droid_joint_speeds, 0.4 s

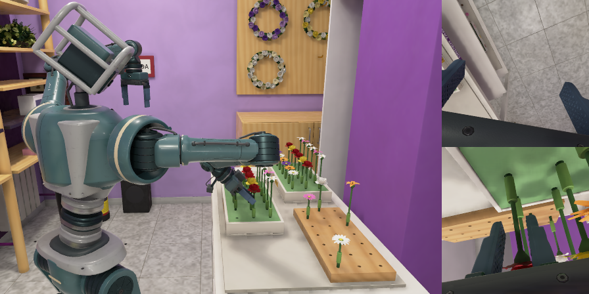R joints 88 50 -112 119 41 -98 129, 457 -318 139, 41 -58 -70, 81 58 -1, 26. L joints 140 39 -104 100 131 -102 60, 374 164 465, 0 0 -100, 0 100 0, 110. Torso joints 492. Base. Camera -521 -838 639, 80 54 -26, 55 -83 0

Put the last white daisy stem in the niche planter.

[0.19, -0.04, 0.14, 0.35, 0.30, -0.37, 0.13, 0.77, 0.00, 0.00, 0.00, 0.01, 0.00, 0.01, 0.01, 0.00, 0.005, 0.000, 0.000, 0.000]
